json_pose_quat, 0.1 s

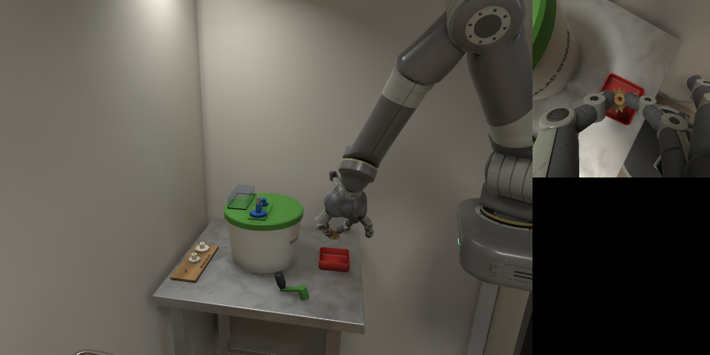R 468 -71 119, 25 -43 -87, -80 -59 5, 11, tips 0 -21 175, 30 96 176, 0 13 178, -30 96 176. Camera 269 914 612, 37 -87 -32, -92 -39 0
{"arm": {"position": [0.468, -0.071, 0.119], "rotation": [0.139, 0.866, -0.430, 0.216], "gripper": 0.011, "thumb": [0.000, -0.021, 0.175], "index": [0.030, 0.096, 0.176], "middle": [0.000, 0.013, 0.178], "ring": [-0.030, 0.096, 0.176]}}

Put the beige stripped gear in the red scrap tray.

{"arm": {"position": [0.465, -0.072, 0.089], "rotation": [0.136, 0.867, -0.430, 0.213], "gripper": 0.000, "thumb": [0.000, -0.013, 0.173], "index": [0.030, 0.095, 0.177], "middle": [0.000, -0.002, 0.171], "ring": [-0.030, 0.095, 0.176]}}
